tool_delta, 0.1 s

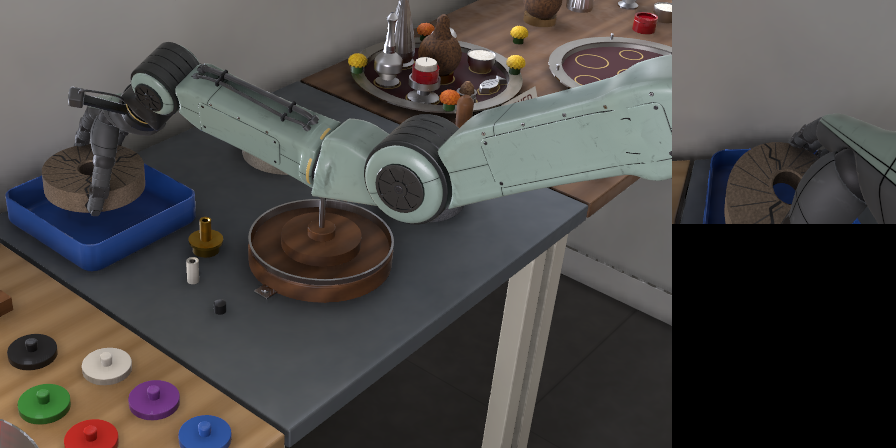R -310 774 1285, -34 94 -5, -28 -5 96, 115, tips 20 -15 146, 28 135 144, 5 134 147, -16 128 145. Base. Camera 854, 2 55 84, 100 -4 0

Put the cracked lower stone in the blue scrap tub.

R490497516500500500500t499544502i499459508m500478503r502489502 B500500500
